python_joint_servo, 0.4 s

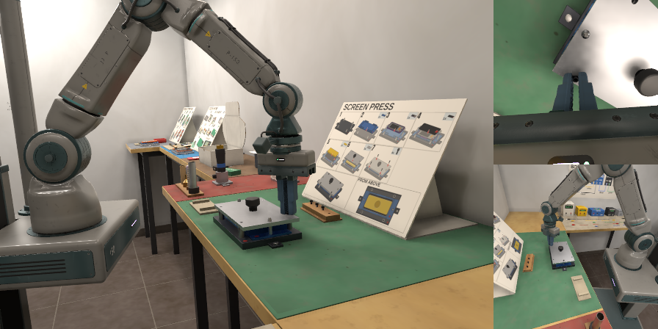R joints -6 31 -19 106 14 45 -77, 547 -80 59, 1 0 -100, -83 56 -1, 7. Torso joints 444. Base. Camera 430 -882 283, 4 99 -16, 100 -5 -6
arm.servo_j([-0.098, 0.536, -0.339, 1.852, 0.247, 0.786, -1.352])
arm.gripper.move(0.007)
torso.move(0.444)
base.move(0.000, 0.000, 0.000)

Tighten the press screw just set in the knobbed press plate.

arm.servo_j([-0.268, 0.579, -0.563, 1.851, 0.405, 0.824, -0.567])
arm.gripper.move(0.000)
torso.move(0.443)
